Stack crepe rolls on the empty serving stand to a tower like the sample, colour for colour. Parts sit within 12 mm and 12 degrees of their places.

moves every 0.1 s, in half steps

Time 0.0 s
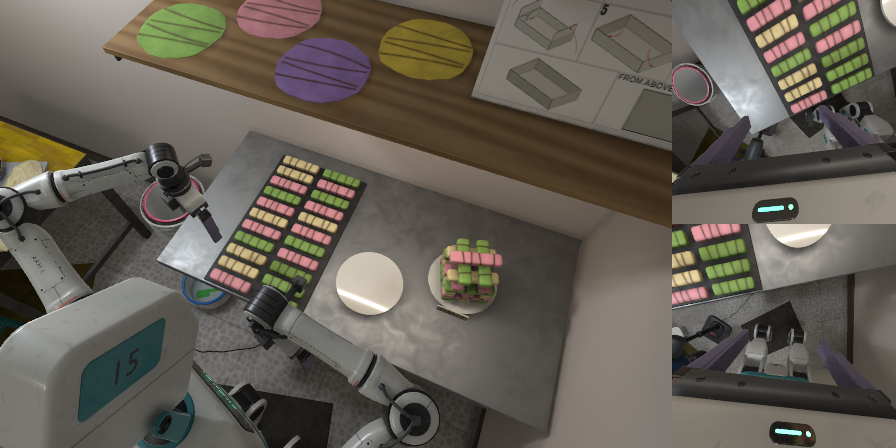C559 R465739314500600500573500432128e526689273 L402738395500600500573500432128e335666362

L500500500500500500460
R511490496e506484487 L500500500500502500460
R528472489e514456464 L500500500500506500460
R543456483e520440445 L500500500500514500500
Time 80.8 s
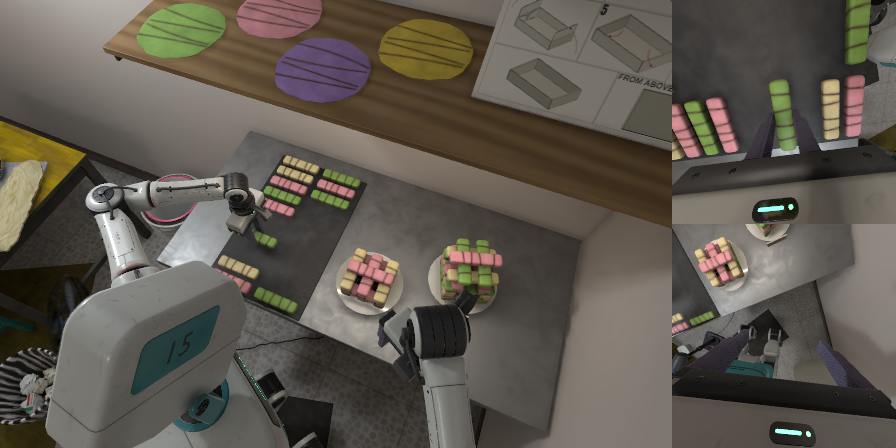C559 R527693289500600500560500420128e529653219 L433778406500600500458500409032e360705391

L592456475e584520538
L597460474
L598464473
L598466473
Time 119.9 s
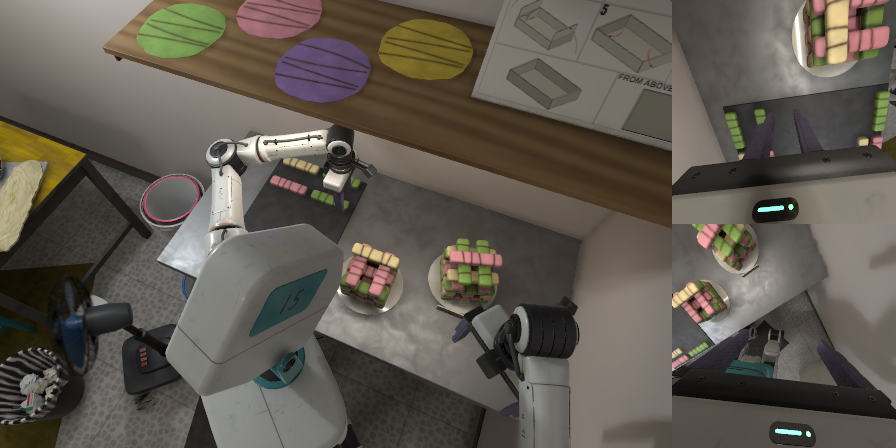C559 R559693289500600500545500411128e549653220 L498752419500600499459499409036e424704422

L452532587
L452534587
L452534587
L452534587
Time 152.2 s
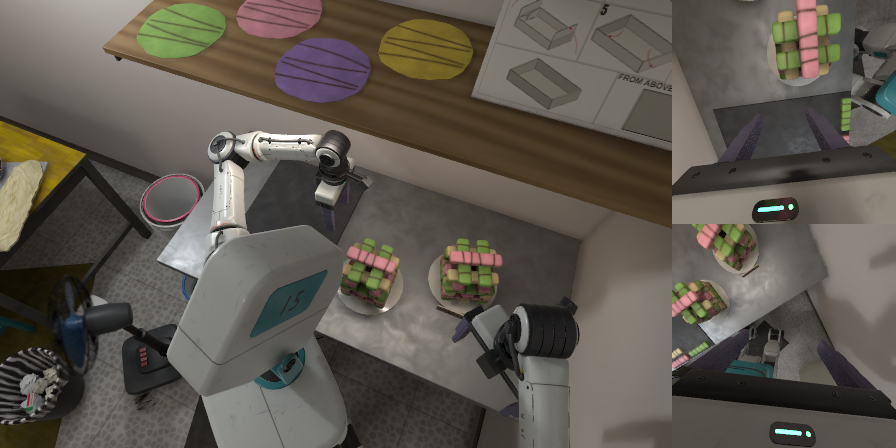C559 R559693289500600500545500411128e548654220 L494736399500600499460500408080e429697422

L470496539e461498495
L480498526
L491500514
hold
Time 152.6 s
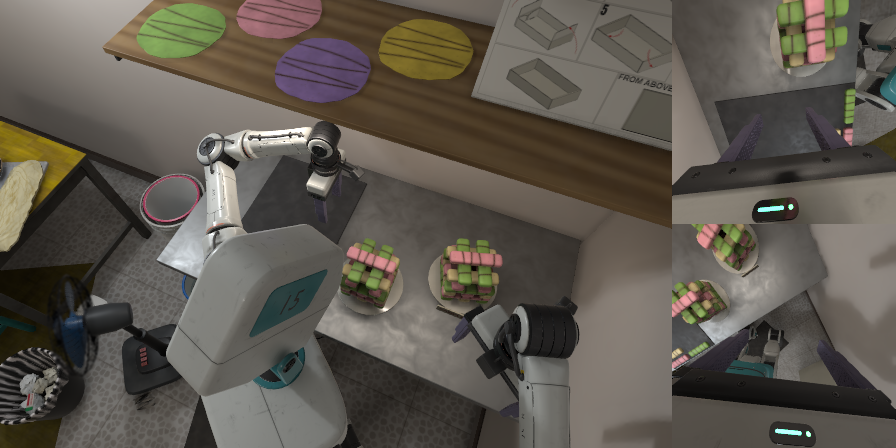C559 R559693289500600500545500411128e549653220 L489736405500600500460500408080e422697421

L500500500
hold
hold
hold
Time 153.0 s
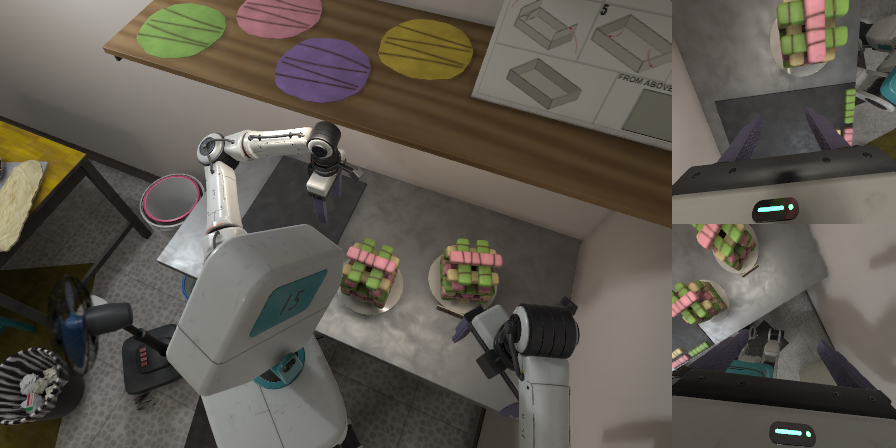C559 R559693289500600500545500411128e549653220 L489736405500600500460500408080e422697421

hold
hold
hold
hold
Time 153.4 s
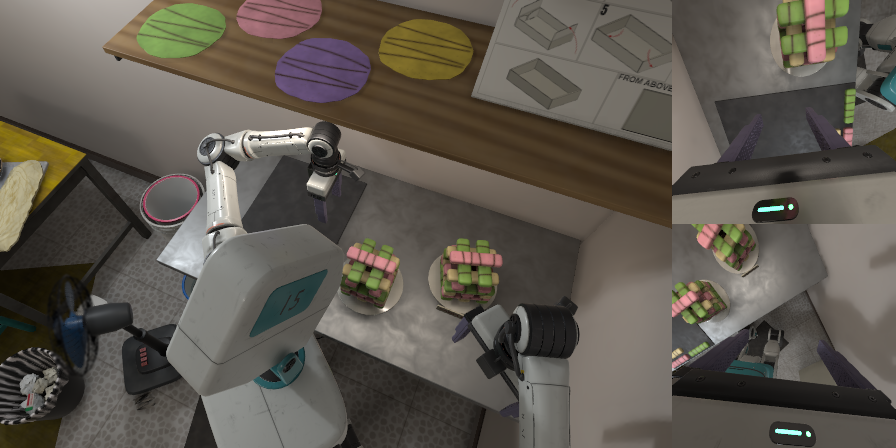C559 R559693289500600500545500411128e549653220 L489736405500600500460500408080e422697421

done
